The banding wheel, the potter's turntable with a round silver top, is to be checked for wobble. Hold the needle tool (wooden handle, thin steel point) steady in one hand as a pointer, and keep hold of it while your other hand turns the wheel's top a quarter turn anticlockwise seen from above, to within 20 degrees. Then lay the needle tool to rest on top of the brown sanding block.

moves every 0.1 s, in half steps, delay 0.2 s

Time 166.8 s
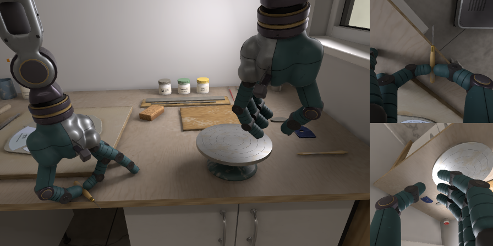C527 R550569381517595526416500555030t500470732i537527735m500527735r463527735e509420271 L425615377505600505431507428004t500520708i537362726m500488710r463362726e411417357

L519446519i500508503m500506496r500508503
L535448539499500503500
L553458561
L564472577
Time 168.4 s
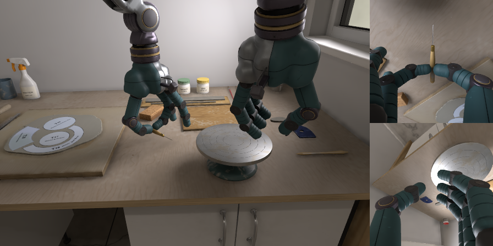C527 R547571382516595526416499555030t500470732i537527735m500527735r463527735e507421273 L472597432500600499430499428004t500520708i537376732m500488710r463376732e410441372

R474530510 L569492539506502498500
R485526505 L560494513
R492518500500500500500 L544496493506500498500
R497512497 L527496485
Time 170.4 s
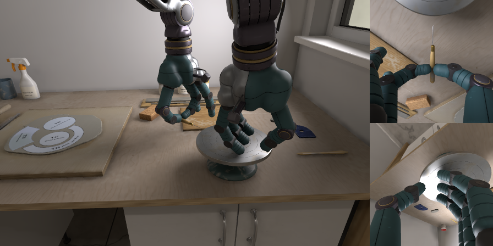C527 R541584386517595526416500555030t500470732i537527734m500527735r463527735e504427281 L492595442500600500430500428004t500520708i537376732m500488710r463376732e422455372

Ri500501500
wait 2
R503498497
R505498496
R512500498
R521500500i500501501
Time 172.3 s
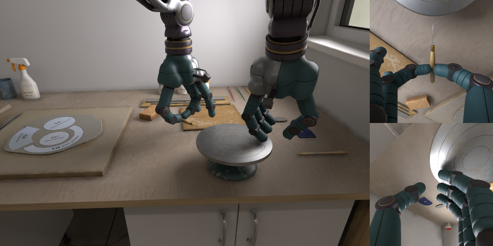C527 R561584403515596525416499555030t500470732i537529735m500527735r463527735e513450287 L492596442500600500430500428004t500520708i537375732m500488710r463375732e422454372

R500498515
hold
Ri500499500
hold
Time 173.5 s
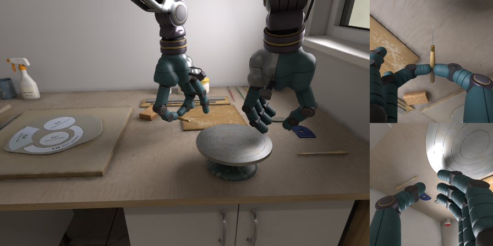C527 R562579407517595526416500555030t500470732i537527735m500527735r463527735e511450288 L487596450501600503437503422004t500520708i537376733m500488710r463375732e420455373

R530448442 L445498584510470493500
R532458440 L441498586512470492500
R531466444 L443498585514470491500
R526474454 L443496587513472490500
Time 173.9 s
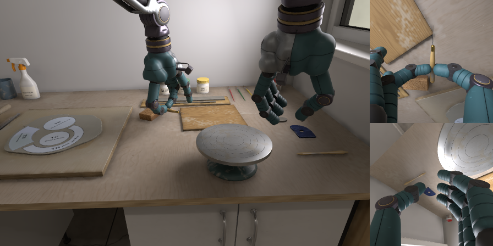C527 R567568398518595526416500555030t500470732i537528735m500527735r463527735e513439281 L476596469504599509455510411004t500520708i537376733m500488710r463375732e414459377

R520480462 L443498587512472490500
R512488471 L446504582512474490500
R509490482 L451512572512476490500
R505494488 L463518556510482493500
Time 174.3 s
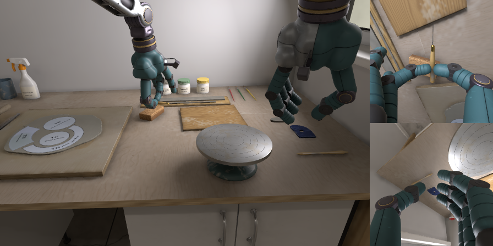C527 R572564389517595526416500555030t500470732i537528735m500527735r463527735e517433273 L464597488507598517476518405004t500520708i537376733m500488710r463375732e408466381

L476524537509488495500
R501496496 L488526516506492498500
L495518506
L499508496
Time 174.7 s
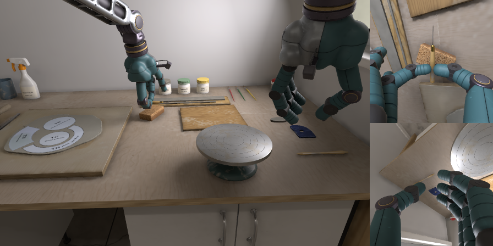C527 R573563388517595526416500555030t500470732i537528735m500527735r463527735e518432271 L457602500510597522489523403004t500520708i537376733m500488710r463375732e405478383

hold
R499496496
L501494496
L501494496502500499500
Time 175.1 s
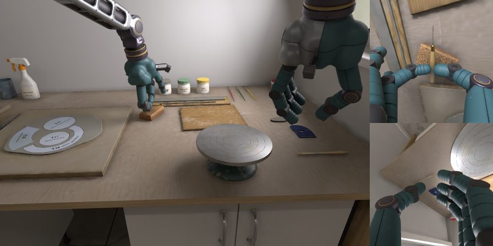C527 R573563388517595526416500555030t500470732i537528735m500527735r463527735e518432271 L457604500509597523490524403004t500520708i537376733m500488710r463375732e405480383

hold
hold
hold
hold
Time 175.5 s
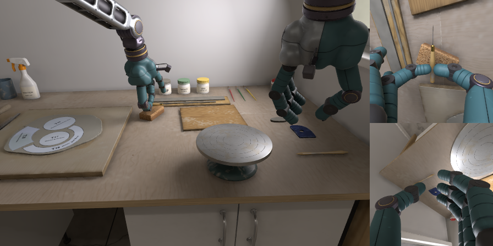C527 R573563388517595526416500555030t500470732i537528735m500527735r463527735e518432271 L457604500510597524490525404004t500520708i537376733m500488710r463375732e405479383

hold
L498494492t500497499m500508495
hold
hold
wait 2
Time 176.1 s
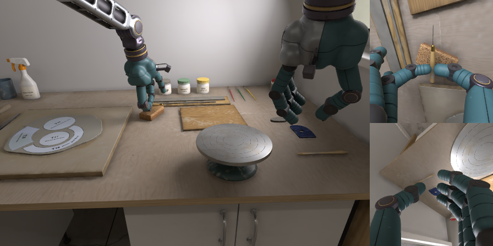C527 R573563388517595526416500555030t500470732i537528735m500527735r463527735e518432271 L457604500510597524490525404004t500520708i537376733m500488710r463375732e404478384

hold
L500500494
L500504494
L499508496
L499506496
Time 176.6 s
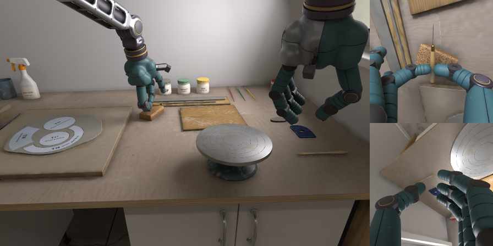C527 R573563388517595526416500555030t500470732i537528735m500527735r463527735e518432271 L457605500510597524490525404004t500520708i537376733m500488710r463375732e405479383

L499506496
L498506494
L498506494
L498494494
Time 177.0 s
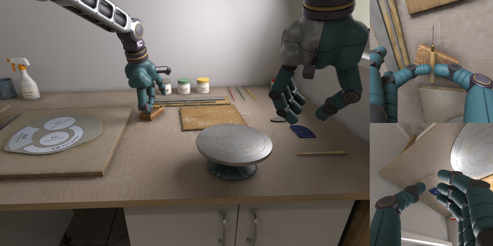C527 R573563388517595526416500555030t500470732i537528735m500527735r463527735e518432271 L457607500510597524490525404004t500520708i537376733m500488710r463375732e405482384

hold
hold
hold
hold
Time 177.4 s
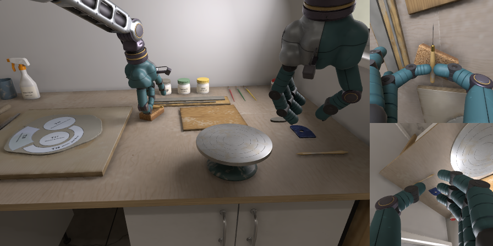C527 R573563388517595526416500555030t500470732i537528735m500527735r463527735e518432271 L457607500510597524490525404004t500520708i537376733m500488710r463375732e405481384

hold
Lt500498499m500505497
L498492494t500499500m500501499
Lt500501500m500499500
Lt500502500m500498500
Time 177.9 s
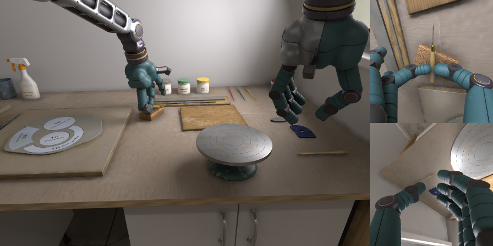C527 R573563388517595526416500555030t500470732i537528735m500527735r463527735e518432271 L457607500510597524490525404004t500520708i537376733m500488710r463375732e405481384

Lt500503500m500497500
Lt500505500i500489494m500493500r500489494
Lt500509500i500478488m500488500r500478488
L501492496t500514501i500474485m500484500r500470481
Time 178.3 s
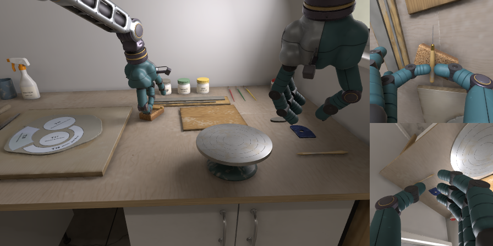C527 R573563388517595526416500555030t500470732i537528735m500527735r463527735e518432271 L457607500510597524490525404008t500522708i537375732m500486710r463375732e405481384

L501484496t500514500i500476484m500484500r500476484
L498474494i500482486r500482487
L498456492t500505499i500487490r500489492
L496438489t500501500i500492494r500494495
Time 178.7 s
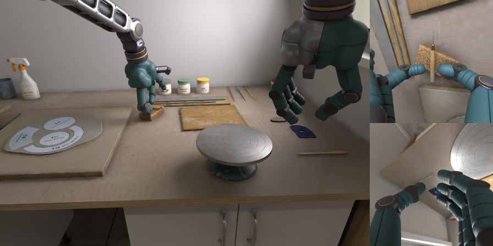C527 R573563388517595526416500555030t500470732i537528735m500527735r463527735e518432271 L457606500510597524490525404035t500533708i537350718m500471710r463348716e405480383

L492422475i500496497
L486416462
L484424457i500499499r500499499
L484442457
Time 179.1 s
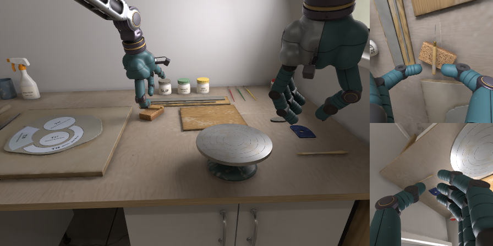C527 R573563388517595526416500555030t500470732i537528735m500527735r463527735e518432271 L456593497510596525490526404044t500538708i537337708m500465710r463337707e402459382

L487464466
L491480478
L496490489
hold
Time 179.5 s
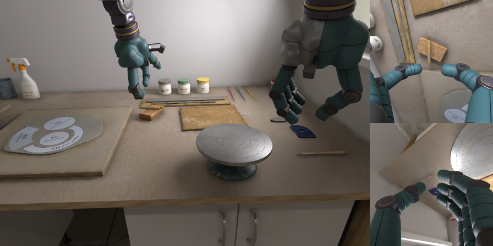C527 R572563387517595526416500555030t500470732i537528735m500527735r463527735e518432271 L453583490510596526490527404044t500538708i537337708m500465710r463336707e399446379

hold
hold
hold
hold
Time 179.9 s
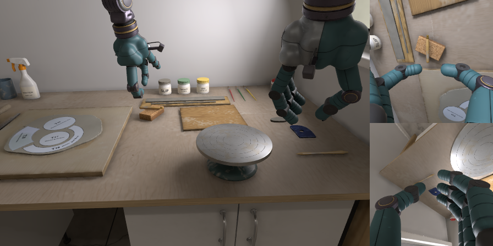C527 R573563388517595526416500555030t500470732i537528735m500527735r463527735e518432271 L452582489510597524490525404044t500538708i537337708m500465710r463336707e399446379

hold
hold
hold
hold
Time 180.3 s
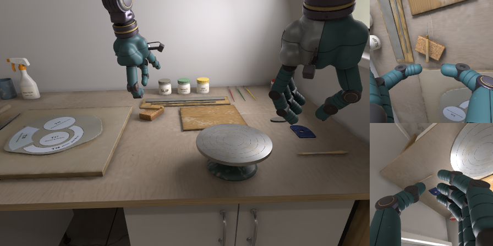C527 R573563388517595526416500555030t500470732i537528735m500527735r463527735e518432271 L452582489509597524490525404044t500538708i537337708m500465710r463336707e399446379

hold
hold
hold
hold
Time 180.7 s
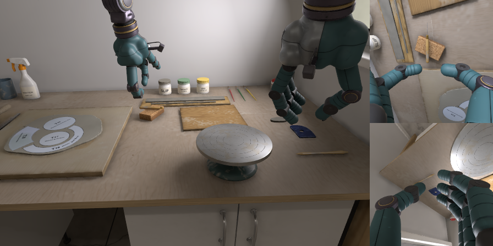C527 R573563388517595526416500555030t500470732i537528735m500527735r463527735e518432271 L452582489509597524490525404044t500538708i537337708m500465710r463336707e399446379

done
